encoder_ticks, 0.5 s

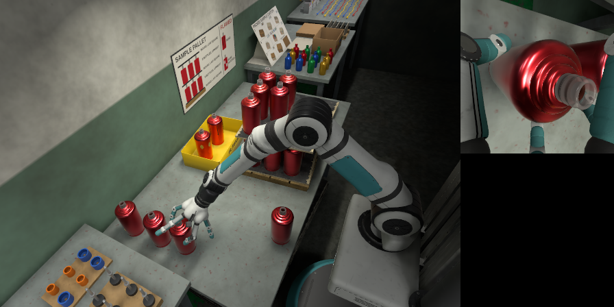R joints -8 40 103 76 24 -18, 695 191 124, 42 45 -79, 74 -68 0, 86, tips 0 -57 147, 111 -36 131, 29 39 147, -28 38 147, -112 -36 130. Torso joints 590. Base. Camera 209 583 1040, 38 -62 -69, -89 -46 -8
1955,2506,3215,2918,2317,1844,86,0,-57,147,111,-36,131,29,39,147,-28,38,147,-112,-36,130,590,0,0,2048

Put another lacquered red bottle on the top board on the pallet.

1955,2507,3216,2922,2316,1839,62,0,-34,142,110,-36,132,15,21,140,-14,19,141,-108,-35,133,590,0,0,2048
